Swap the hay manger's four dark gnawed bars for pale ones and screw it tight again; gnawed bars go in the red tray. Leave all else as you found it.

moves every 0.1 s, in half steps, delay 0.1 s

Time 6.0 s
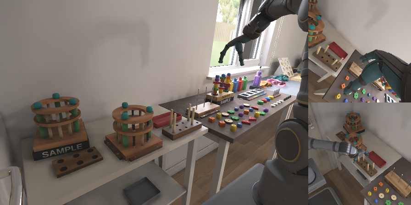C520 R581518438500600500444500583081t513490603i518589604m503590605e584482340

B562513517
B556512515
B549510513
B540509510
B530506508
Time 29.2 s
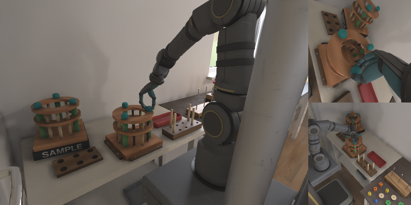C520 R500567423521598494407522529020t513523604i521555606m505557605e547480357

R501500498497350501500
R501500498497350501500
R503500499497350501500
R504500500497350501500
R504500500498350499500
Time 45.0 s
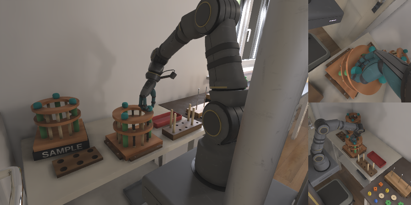C520 R500567423512598518445521419021t512522604i520555605m505557605e540486375

R504500500498352499500
R504498502498368499500
R502490501498410499500
R500486500500454500500
R500488500
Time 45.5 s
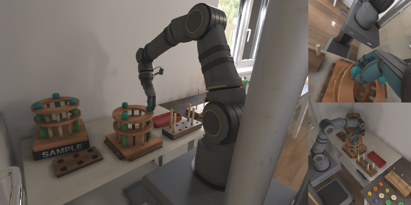C520 R501567423494598520526521406021t512522604i520555605m505557605e537488379

hold
hold
hold
R497466496500516500500
R486436487500538500500
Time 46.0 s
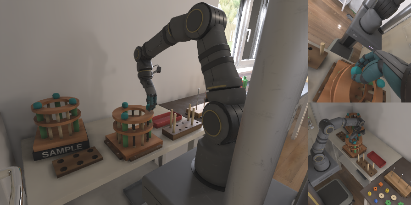C520 R500565423493598520533521408021t512522604i520555605m505557605e537488378

R458428458500572500500
R424444426500598500500
R399468401500616500500t501505499m500497499
R387484389497622501500
R384496385497624501500
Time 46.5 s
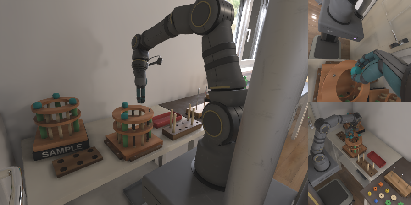C520 R490554413504598522483522404021t512522604i520555605m505557605e538484370

R384498385499626502500
R384500385499626502500
R384500385498626504500
R389500389500620504500
R395502395500614504500
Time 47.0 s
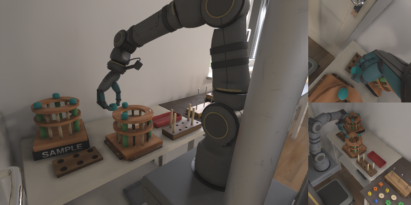C520 R464553386521597508410522463021t512522604i520555605m505557605e541481356

R402512403500608504500
R410530410500604504500
R418554421500604504500t502505499
R438592439501610503500
R459626461501608503500e404532496
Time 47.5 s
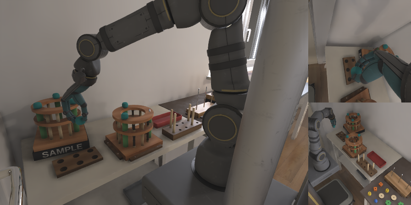C520 R445559366521597491410522538021t513522604i520555605m505557605e532483356

R478650481503584504500
R492660494503554504500
R500662500
R502652501500510500500
R504626502
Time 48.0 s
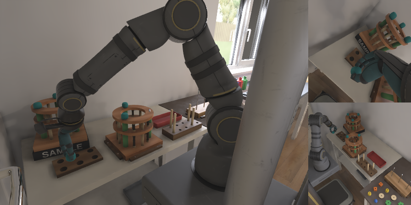C520 R440591362513598484438521576021t514522604i520555605m505557605e513492355

R502590501
R504550502
hold
Rt499505499m500497499
hold
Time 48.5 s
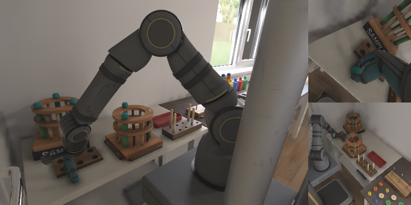C520 R441606362513598483439521576021t514522604i520555605m505557605e506497354

R501502503
Rt499504499
Rt500502500i500499500m500499500
R501500503500502500500t501500500i500501500m500501500
Rt500499500
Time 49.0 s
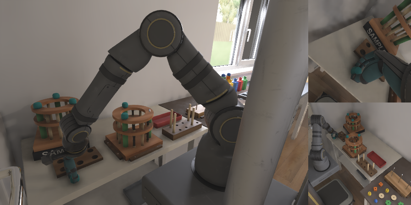C520 R441606362513598484439521576021t513522605i520555605m505556604e506497354

R502500501500504500500t500499500i500503500m500502500
R502498501t500498500i500503500m500503500
R502494501t500496500i500505500m500504500
R501468503t500492499i500508500m500508500
R501436503t500493500
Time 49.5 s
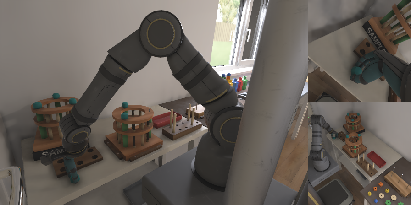C520 R441606362513598483440521577027t513519605i520559605m505560605e506497353

R499396502i500505501m500505501
R501366503500504500500i500503500
R501346503500532500500
R503338504500572500500
R508338511500604500500
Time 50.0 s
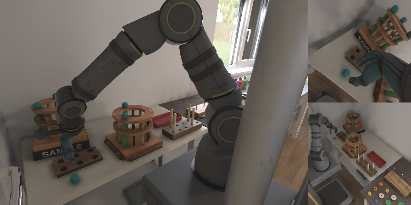C520 R441585362512598483444521580042t513512605i520566605m505567605e517489354

R517344526500622500500
R533376560500626500500t499500500
R548416600500628500500
R560456630500628500500
R565480646501630498500
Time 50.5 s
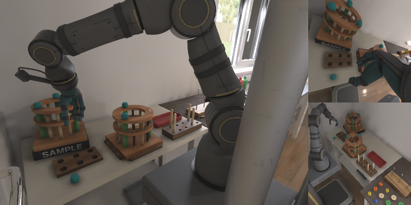C520 R446554373493598480530521593042t513512605i520567605m505567606e520487354

R568492650501628498500
R570496651501628498500
R570498651500626500500
R568498650500626500500
R567498647500626500500
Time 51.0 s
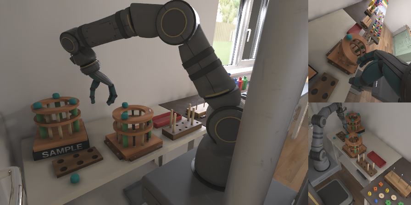C520 R458553402480598492590521538042t512512605i520567605m505567606e516491362

R564498644500624500500
R558504625500606500500
R548510600500582500500
R529512565500550500500
R515508534
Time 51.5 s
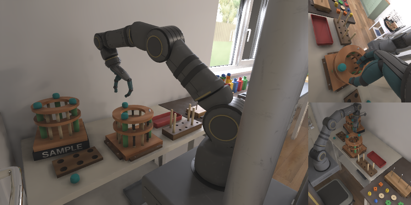C520 R471553430481598509589521459042t512512605i520567605m505567606e510503379

R506502512500508500500
hold
hold
hold
R500526500t500504500i500497501m500496500
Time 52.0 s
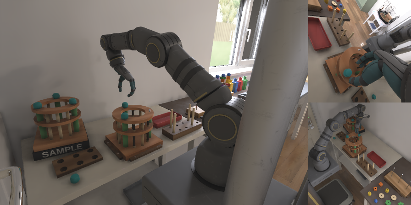C520 R473554434482598511584521449042t512512605i520567605m505567606e510506383

R498552499t500505500i500495501m500495500
R498568499t500505500i500495500m500494500
R500564500t500505500i500494500m500494500
R502548501t500505500i500493500m500494500
R502532501t500505500m500494500
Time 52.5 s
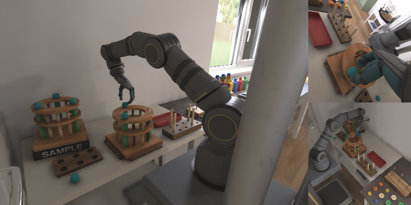C520 R472566434482598511584521449028t513518605i520560606m505559606e509506382

R502516501t500505500i500494500m500494500
Rt500505500i500493500m500499500
Rt500503499i500497499m500498499
Rt501510497i499495498m500495498
Rt502517495i499492497m500491497
Rt502519494i498491497m500491496
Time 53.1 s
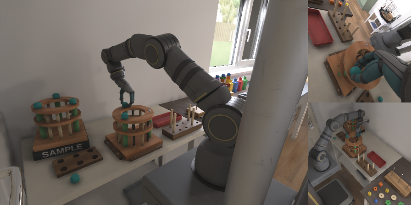C520 R472568434482598511584521449020t513522604i520555605m505556605e509506382

Rt501516496i499492498m500492497
Rt501517495i498491497m500491496
R500500500501490498500t501514496i499493498m500492497
R501500503500472500500t501516495i498492498
R501500503500440500500t501512497i499494499m500494498
R502500505500402500500i499494498e517464475
R500502504500374500500m500493498
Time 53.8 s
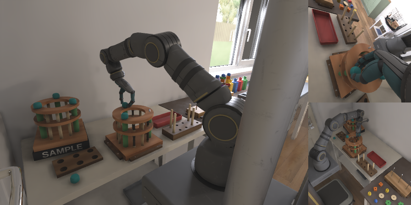C520 R472568434480598505595521476020t515522604i520554605m505555605e510504380

R499500506500360500500t498514496i499494498
R497500505500354500500t498516495i499494498m500492497
R498500504500354500500t498517495i499493498
R496500503500354500500
R496500503502354501500
